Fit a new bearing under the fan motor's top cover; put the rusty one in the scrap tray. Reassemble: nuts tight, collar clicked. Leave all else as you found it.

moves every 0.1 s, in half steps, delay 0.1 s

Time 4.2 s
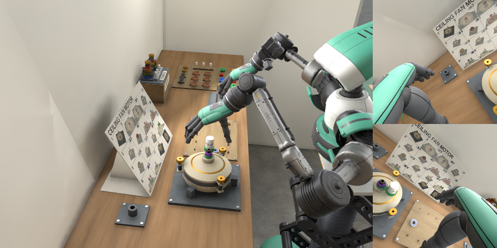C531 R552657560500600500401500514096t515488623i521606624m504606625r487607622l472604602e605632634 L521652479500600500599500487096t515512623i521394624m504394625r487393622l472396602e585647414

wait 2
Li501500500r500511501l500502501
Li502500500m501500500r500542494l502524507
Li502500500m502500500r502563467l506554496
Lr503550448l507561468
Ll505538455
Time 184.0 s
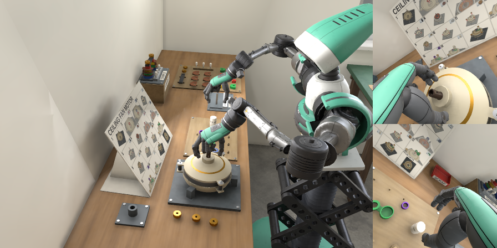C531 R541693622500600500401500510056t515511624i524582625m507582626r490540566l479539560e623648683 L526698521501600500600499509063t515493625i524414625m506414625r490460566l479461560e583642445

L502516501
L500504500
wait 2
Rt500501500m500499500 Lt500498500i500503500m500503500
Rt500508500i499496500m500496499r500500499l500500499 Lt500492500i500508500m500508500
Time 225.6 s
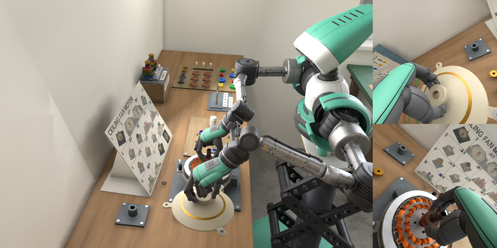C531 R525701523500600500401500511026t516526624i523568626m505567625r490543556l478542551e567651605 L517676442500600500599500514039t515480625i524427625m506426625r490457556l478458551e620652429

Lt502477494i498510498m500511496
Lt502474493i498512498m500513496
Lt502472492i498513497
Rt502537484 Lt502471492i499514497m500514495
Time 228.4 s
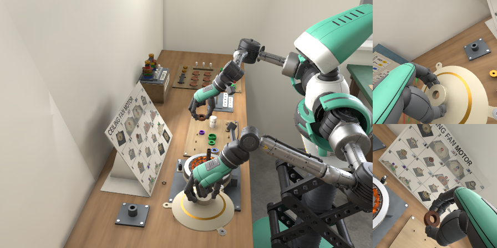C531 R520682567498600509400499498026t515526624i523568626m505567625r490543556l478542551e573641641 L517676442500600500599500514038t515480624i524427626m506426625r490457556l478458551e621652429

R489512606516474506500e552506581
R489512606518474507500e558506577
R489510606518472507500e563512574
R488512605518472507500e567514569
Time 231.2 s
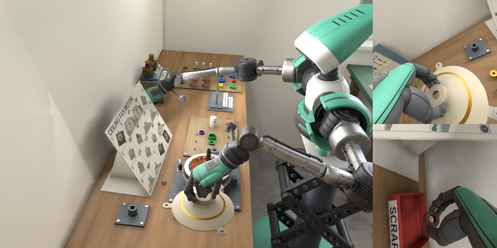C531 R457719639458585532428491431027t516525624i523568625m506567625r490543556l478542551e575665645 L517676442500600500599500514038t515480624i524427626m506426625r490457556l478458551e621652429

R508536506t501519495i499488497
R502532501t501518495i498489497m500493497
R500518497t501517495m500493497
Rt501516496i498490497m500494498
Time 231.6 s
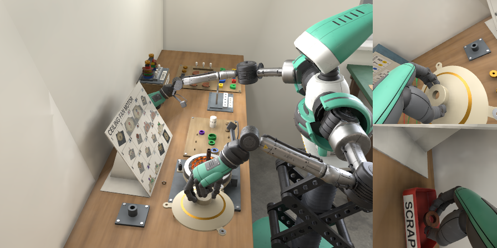C531 R459726640458585532428491431028t516525624i523568626m506567625r490543556l478542551e576669645 L517676442500600500599500514038t515480624i524427626m506426625r490457556l478458551e621652429

hold
hold
R502502501t501515496i499491498
R502504501
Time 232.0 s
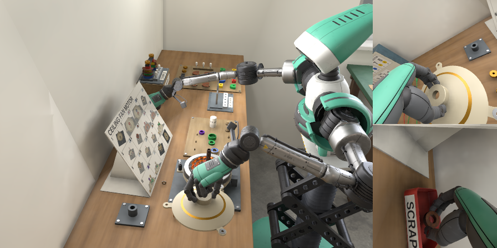C531 R459726640458585532428491431028t516524624i523568625m506567625r490543556l478542551e576669644 L517676442500600500599500514038t515480624i524427626m506426625r490457556l478458551e621652429

R502506501m500495498
R500506500
R500506500t500515496
R500506500
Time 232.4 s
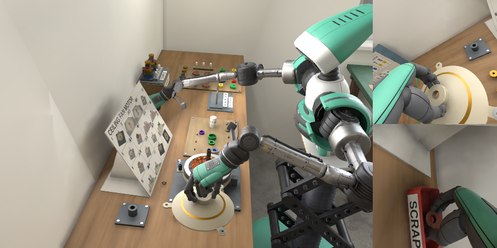C531 R459728640458585532428491431028t516525624i523568626m506567625r490543556l478542551e576670644 L517676442500600500599500514038t515480624i524427626m506426625r490457556l478458551e621652429

R501506498
R503508500
R502494501
hold
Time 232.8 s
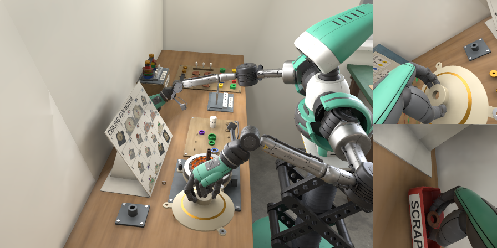C531 R459729640458585532428491431028t514525624i523568626m506568625r490543556l478542551e576671643 L517676442500600500599500514038t515480624i524427626m506426625r490457556l478458551e621652429

hold
hold
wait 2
R503494500t503514497m500493498
hold
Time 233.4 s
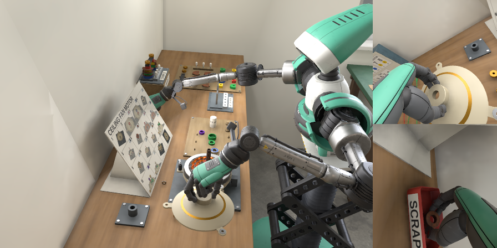C531 R459728640458585532428491431028t514525624i523568626m506568625r490543556l478542551e576670643 L517676442500600500599500514038t515480624i524427626m506426625r490457556l478458551e621652429

hold
hold
hold
R499504502t500508499i499495499m500497499
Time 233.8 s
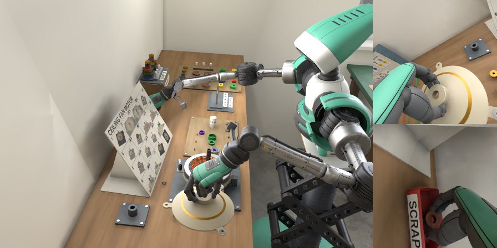C531 R459728640458585532428491431028t516524624i523568626m506567625r490543556l478542551e576670644 L517676442500600500599500514038t515480624i524427626m506426625r490457556l478458551e621652429

Rt499500500i500500501m500500501
Rt500499500i500501500m500501500
Rt500499500i500502500m500502500
Rt501498499i500502499m500502499
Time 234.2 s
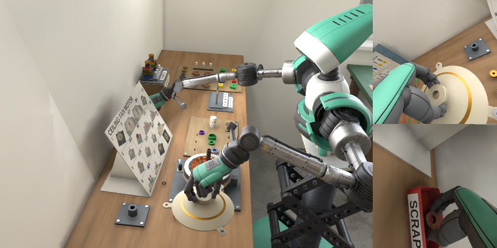C531 R459728640458585532428491431032t515522625i523569626m506568626r490543556l478542551e576670643 L517676442500600500599500514038t515480624i524427626m506426625r490457556l478458551e621652429

Rt500498500i500503500m500502500
Ri500503500m500502500r500500501l500500501
Rt499500500i500502500m500502500r500500503l500498504
Rr500499504l500499503
Ri500499500r500498507l501498505
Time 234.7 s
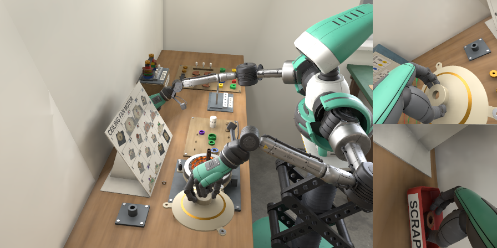C531 R459728640458585532428491431037t515520624i523573626m506571625r490543557l478541552e576670643 L517676442500600500599500514038t515480624i524427626m506426625r490457556l478458551e621652429

R502492501l500500503
R503484500r500501503l500500503
R503472500r500500502l500500502
R504464501
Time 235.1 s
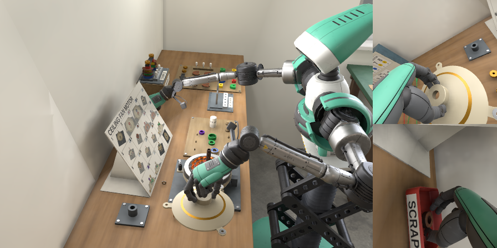C531 R459727640458585532428491431036t515521624i523572626m506572625r490541564l478540557e576669644 L517676442500600500599500514038t515480624i524427626m506426625r490457556l478458551e621652429

R510450498
R518430494r500499501l501500501
R535426483498502499500
R562442466498506496500
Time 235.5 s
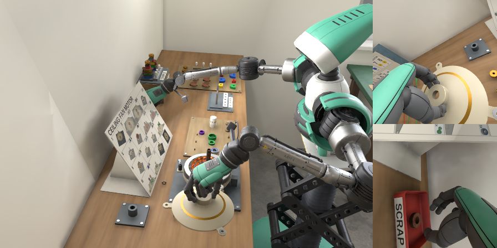C531 R461716640458585532428491431036t515521624i523572626m506572625r490540565l478540559e579664651 L517676442500600500599500514038t515480624i524427626m506426625r490457556l478458551e621652429

R582466452495514493500e544462560
R590482445491522489500
R590492442486528486500
R589494444483532483500
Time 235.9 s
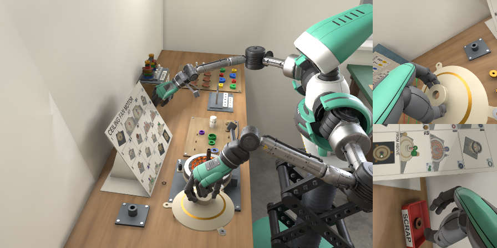C531 R477707630465588533421491439036t515521624i523572626m506572625r490540566l479540559e588657663 L517676442500600500599500514038t515480624i524427626m506426625r490457556l478458551e620652429

R586494444482534485500
R582494443480536483500
R579498441479536485500e503494503
R574502437478536486500
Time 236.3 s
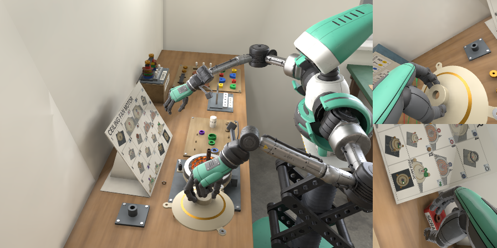C531 R496706618482594527408494461036t515521624i523572626m506572625r490540566l479540559e592656668 L517676442500600500599500514038t515480624i524427626m506426625r490457556l478458551e620652429

R571504431478536489500
R570506426478536489500
R570506423479534490500
R571508424480532493500e478508479
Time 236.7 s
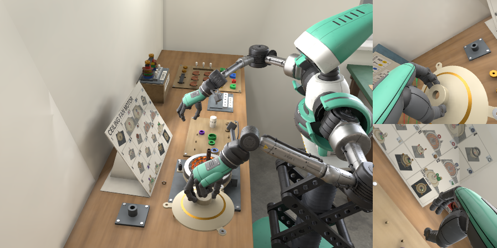C531 R512707603495599514401496488036t515521624i523572626m506572625r490540566l479540559e591657666 L517676442500600500599500514038t515480624i524427626m506426625r490457556l478458551e621652429

R573508423483528496500
R574506421487520497500
R570510423491512498500
R566520428
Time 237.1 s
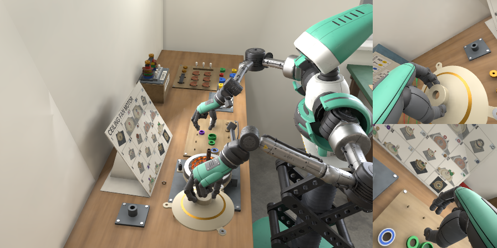C531 R527709586499600502400499509036t515521624i523572626m506572625r490540566l479540559e586660661 L517676442500600500599500514038t515480624i524427626m506426625r490457556l478458551e620652429

R552534444e474516465
R526544472
R508538494
R502520501498500499500
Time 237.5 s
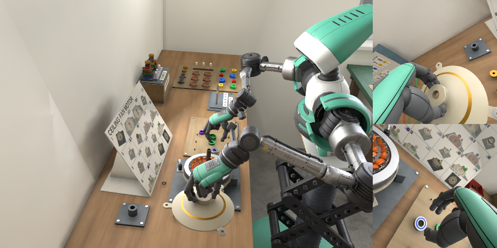C531 R538715574499600501401499511036t515521624i523572626m506572625r490540566l479540559e581664655 L517676442500600500599500514038t515480624i524427626m506426625r490457556l478458551e620652429

hold
hold
hold
R500500500t500495500i500506499m500506500
R499506502t500494500
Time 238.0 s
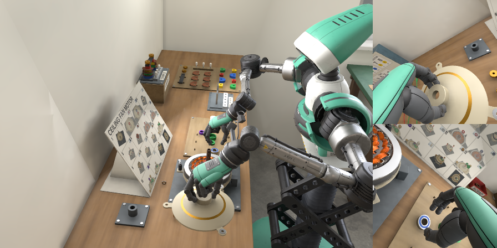C531 R538718574500600500401500511036t515521624i523572626m506572625r490540566l479540559e582665655 L517676442500600500599500514038t515480624i524427626m506426625r490457556l478458551e620652429

R499510502m500505500
R500512503
R500510503
R499510502
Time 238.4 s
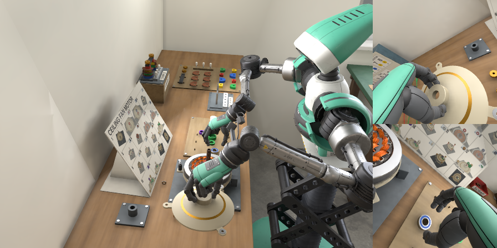C531 R538720574500600500401500511047t515516624i523578625m506578625r490540566l479540559e582666655 L517676442500600500599500514038t515480624i524427626m506426625r490457556l478458551e620652429

R500510500
R500510500
R500510500
R502510501
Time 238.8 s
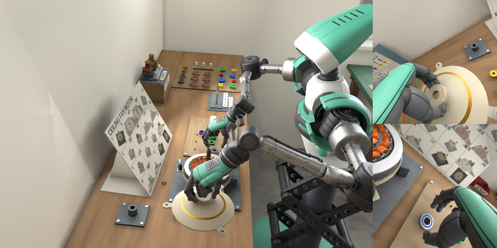C531 R537722574500600500401500511048t515515624i523578625m506578625r490540566l479540559e582667655 L517676442500600500599500514038t515480624i524427626m506426625r490457556l478458551e620652429

R502512501
R502512501
R500510500
R500510500
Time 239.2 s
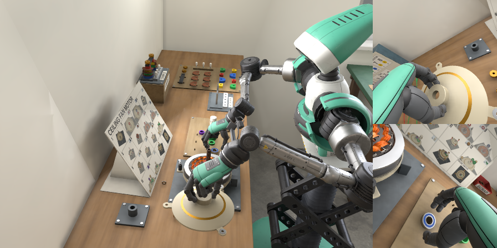C531 R537725574500600500401500511048t515515624i523578625m506578625r490540566l479540559e582668654 L517676442500600500599500514038t515480624i524427626m506426625r490457556l478458551e620652429

R502510501
R502508501
R500506500
R500504500
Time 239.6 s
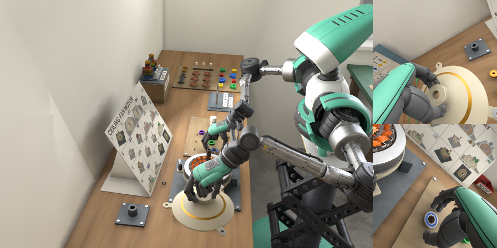C531 R537727574500600500401500511048t515515624i523578625m506578625r490540566l479540559e582669654 L517676442500600500599500514038t515480624i524427626m506426625r490457556l478458551e620652429

R502506501
R502506501
R500504500
R502498501
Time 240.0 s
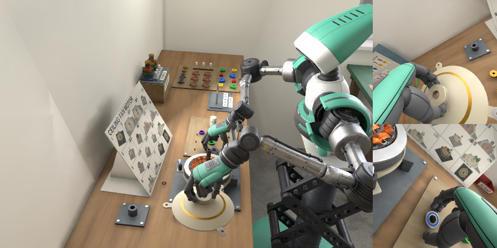C531 R537729574500600500401500511048t515515624i523578625m506578625r490540566l479540559e583670654 L517676442500600500599500514038t515480624i524427626m506426625r490457556l478458551e620652429

R502498501
hold
hold
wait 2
Rt500505500i500496500m500496500
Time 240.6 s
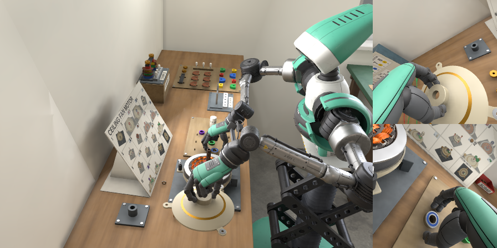C531 R537728574500600500401500511048t515515624i523578625m506578625r490540566l479540559e583670654 L517676442500600500599500514038t515480624i524427626m506426625r490457556l478458551e620652429

Rm500495500
Rt500505500m500495500
Rt500504500i500496500m500495500
Rt500504500m500495500
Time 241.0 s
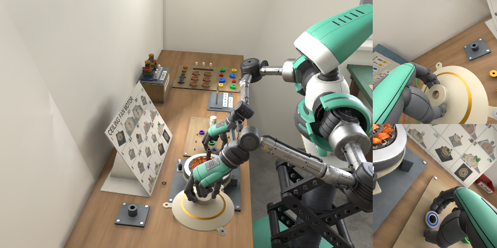C531 R537728574500600500401500511038t515520624i523574625m506573625r490540566l479540559e583670654 L517676442500600500599500514038t515480624i524427626m506426625r490457556l478458551e620652429

Ri500497500m500495500
Rt500504500i500497500m500495500
Rt500499500i500497501m501500500
Ri500497501m500501500
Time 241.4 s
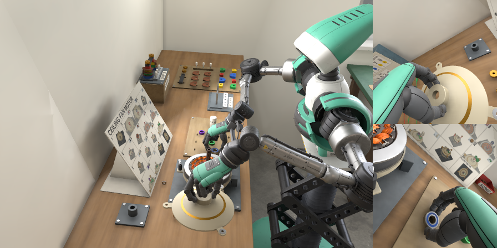C531 R537728574500600500401500511031t515523624i523570625m506569626r490540566l479540559e583670654 L517676442500600500599500514038t515480624i524427626m506426625r490457556l478458551e620652429

Ri500496500
Ri500494500
Rt501508499i500496499m500496499
Rt501517497i499494498m500492498r500500497l500500498
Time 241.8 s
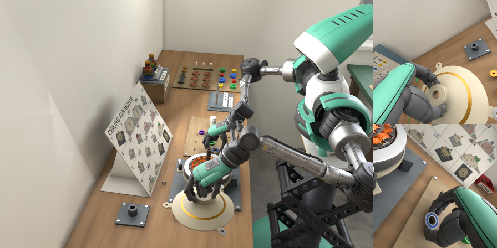C531 R537728574500600500401500511032t515521624i524566626m506570626r490540566l479540559e583670654 L517676442500600500599500514038t515480624i524427626m506426625r490457556l478458551e620652429

Rt502523495i499491497m500490497
R500496500t502520495i499490497r500500497l501500497
R500488500t501516496m500492497r500500497
R500476500r500500497l501500498 Lt502479495m500512495
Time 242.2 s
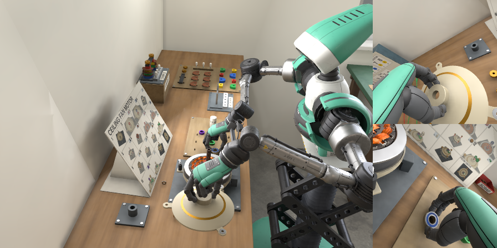C531 R537728574500600500401500511028t515524624i524567625m506567625r490540563l479540557e583670654 L517676442500600500599500514038t515480624i524427626m506426625r490457556l478458551e620652429

R502464501r500500497l500500498
R502450501t502516496i498491498r500500497l500500498
R502428501 Lt501476494i499511498m500513496
R500412494t502517496r500501498l500501498e488460495 Lt501474493i499512497
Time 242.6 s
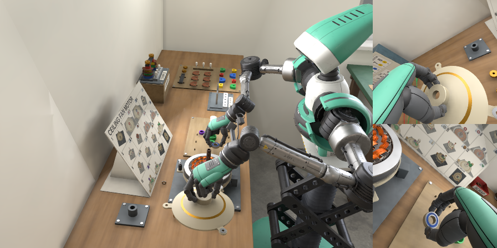C531 R537719574500600500401500511028t515524624i524567626m506567625r490540559l479540554e582667655 L517676442500600500599500514038t516480625i524427626m506427625r490457556l478458551e620652429

R495404481e479454482
R490406463r499501498l500501498e468458463 Lt501475494
R481418442r499501499e459464442
R475432427l500501499
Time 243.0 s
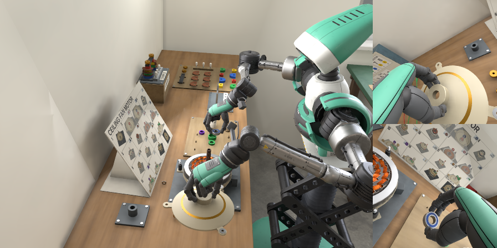C531 R535699569500600500401500511028t515524624i524567626m506567625r490541557l479541552e578659651 L517676442500600500599500514038t516480625i524427625m506427625r490457556l478458551e620652429

R473440417r500502499
R473448414
R472456412
R472466409t502519495i499489497e479474407 Lt501476494i498511498
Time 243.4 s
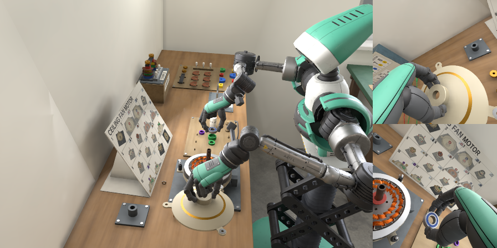C531 R529687551501600501401501511028t515524624i524567626m506567625r490542556l478542551e569653633 L517676442500600500599500514038t516480625i524427625m506427625r490457556l478458551e620652429

R471486407t503521494i499488497m499491497e486480408
R473502414t503523493i498487496m499489496e494486417
R478510432e498486433
R485508456e502480457 Lt501477494m500512496
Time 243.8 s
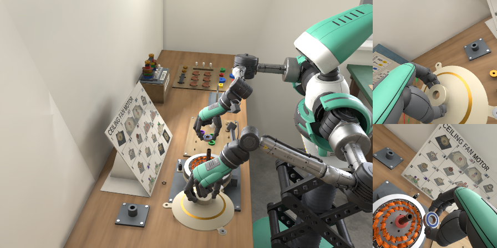C531 R523685531501600501401501511027t516524624i524567626m506567625r490543556l478542551e566648613 L517676442500600500599500514038t516480625i524427625m506427625r490457556l478458551e620652429

R494504482e501488483 Li499511498
R498498499e501494498 Lt501476494
Lt501475494m499513496
hold
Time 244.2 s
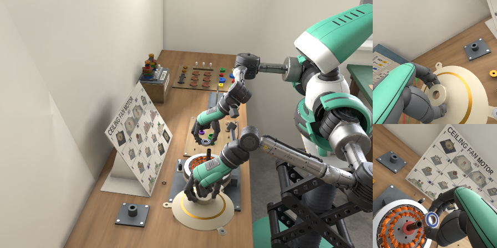C531 R522685527500600500401500511027t516524624i524567626m505567625r490543556l478542551e567645607 L517676442500600500599500514038t516480625i524427626m507427625r490457556l478458551e621652429

hold
Lt501477494m500512496
R500498500
hold
R500498500
Rt501523493
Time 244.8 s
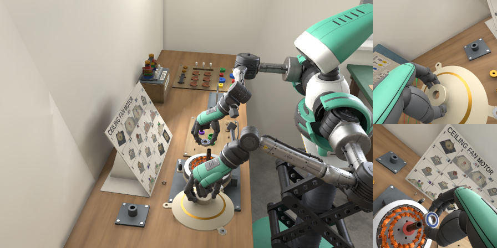C531 R522685527500600500401500511027t516524624i524567626m505567625r490543556l478542551e567645608 L517676442500600500599500514038t516480625i524427626m506427625r490457556l478458551e621652429

hold
hold
R508502494e501490496
R516504484e502480488
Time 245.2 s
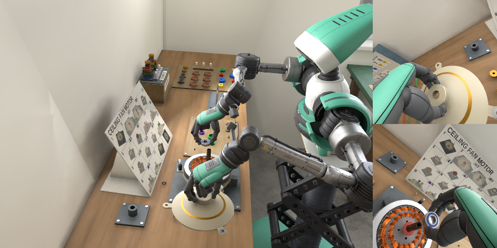C531 R522686527500600500401500511027t515524624i524567626m505567625r490543556l478542551e567645607 L517676442500600500599500514038t516480625i524427626m506427625r490457556l478458551e621652429

R517508483e502486486
R513510485t501521494i499488496m501491497e502496488
R509512489t501516496i499491497m501493498r500501499
R505510497
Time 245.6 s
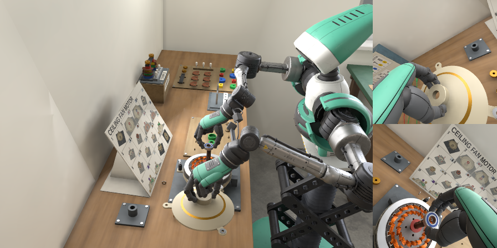C531 R525688523500600500401500511028t514524624i524566625m506567625r490543556l478542551e567643605 L517676442500600500599500514038t516480625i524427626m506427625r490457556l478458551e620652429

R502510501
R500510503
R500510503
R502512501t502519495i498490498m499492497
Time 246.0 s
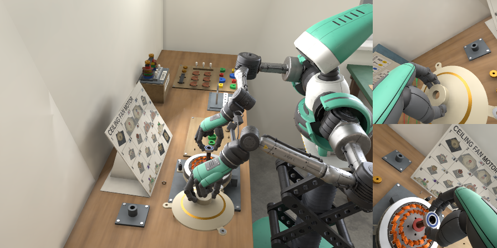C531 R525690523500600500401500511028t514524624i524567625m507567625r490543556l478542551e567644605 L517676442500600500599500514038t516480625i524427626m506427625r490457556l478458551e621652429

Rt502521494i498489497m499490496
R502508501t503523493i498487496m499489496
hold
hold
R500500500500500500500i498488497
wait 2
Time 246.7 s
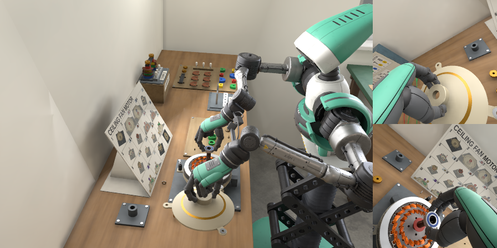C531 R525690523500600500401500511027t514524624i524566625m506567625r490543556l478542551e567644605 L517676442500600500599500514038t516480625i524427626m506427625r490457556l478458551e621652429

hold
R500498500 Lt500477494i498511498
hold
hold
hold
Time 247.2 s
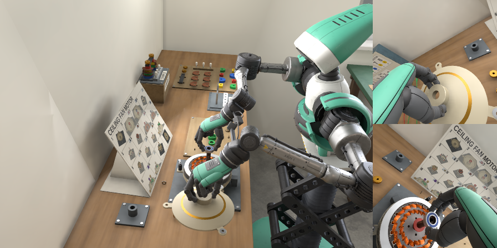C531 R525690523500600500401500511028t514524624i524566625m506567625r490543556l478542551e567644604 L517676442500600500599500514038t515480625i524427626m506427625r490457556l478458551e621652429

R502500501t503519495i499490497m500492497
Rt501507499i499496499m500497499
Rt500499500i500501500m500501500
Rt500499500i500501500m500501500
Rt500499500i500502500m500502500
Rt500498500i500502500m500502500
Rt500495500i500506500m500505500r500499501l500500501
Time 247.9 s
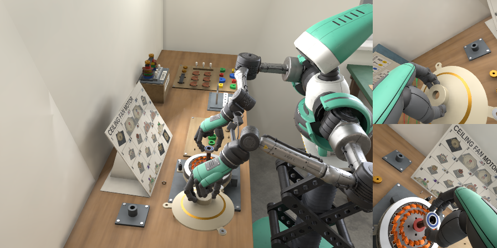C531 R525690523500600500401500511032t514522624i524569626m506569625r490543556l478542551e567644605 L517676442500600500599500514038t515480625i524427626m506427625r490457556l478458551e621652429

Rt501496500r500498504l501498503
Rt501499500l501497504
Rr500498506l500499503
Rm501501500r500499504l500499502
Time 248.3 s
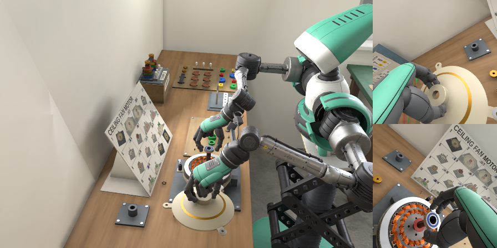C531 R525690523500600500401500511041t514518624i524574626m506574625r490541559l479539554e567644604 L517676442500600500599500514038t515480625i524427626m506427625r490457556l478458551e621652429

Rl500500502
Rr500500502
Rr500500502l500500502
Rr500500502
R502494501r500500502l501500502
R502490501
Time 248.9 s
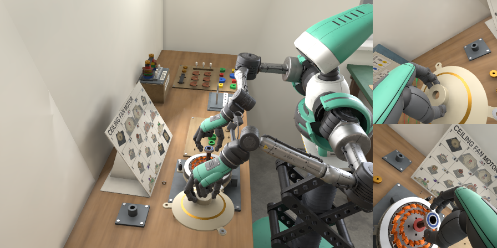C531 R525690523500600500401500511040t515519624i524574626m507574625r490540564l478539558e567644605 L517676442500600500599500514038t515480625i524427626m506427625r490457556l478458551e621652429

R502484501l501500502
R502480501l500500501
R500486500
R500494500
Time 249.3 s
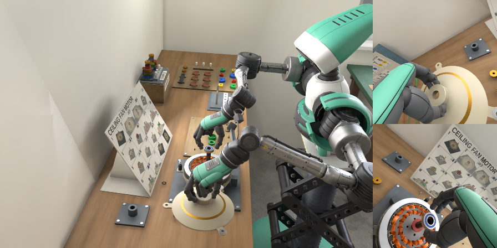C531 R525687523500600500401500511040t515519624i524574626m507574625r490540566l479539560e567643605 L517676442500600500599500514038t515480625i524427626m506427625r490457556l478458551e621652429

hold
hold
Rt500502500i500497500m500498500
Rt500508500i500491500m500492500
Rt500512500i500488500m500488500
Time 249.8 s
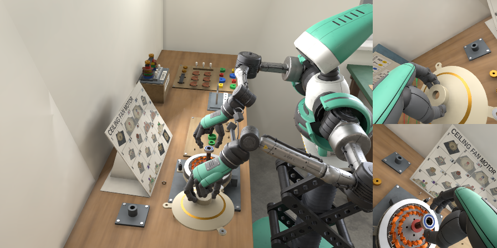C531 R525687523500600500401500511040t515519624i524574626m507574625r490540566l479539560e567643604 L517676442500600500599500514038t515480625i524427626m506427625r490457556l478458551e621652429

Rt500510500i500494500m500490500
Rt500503500i500495500
Rt500501500i500499500m500499500
Rt501508497i499493498m499495498r500500499l500500499
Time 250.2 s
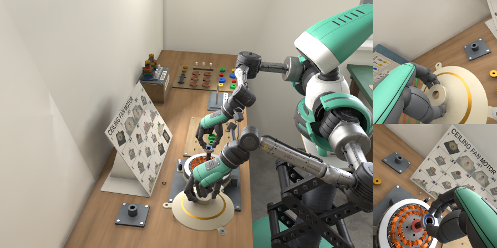C531 R525687523500600500401500511018t515530624i524564626m507562625r490540566l479539560e567643604 L517676442500600500599500514038t515480625i524427626m506427625r490457556l478458551e621652429

Rt500501500i500499500m500499500r499500500l501500500
Rt501505499i499496499m500497499
Rt502515495i499492497m500493497r500500498l500500498
Rt500499500i500501500m500501500r501500500l500500501
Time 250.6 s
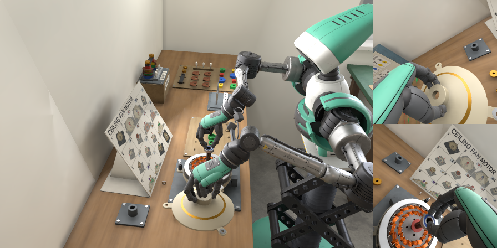C531 R525687523500600500401500511011t515534623i523560625m506560625r490540566l479539559e567643604 L517676442500600500599500514038t515480625i524427626m506427625r490457556l478458551e621652429

Rt499494502r500500501l500500501
Ri501506502m500506502
hold
R502500501
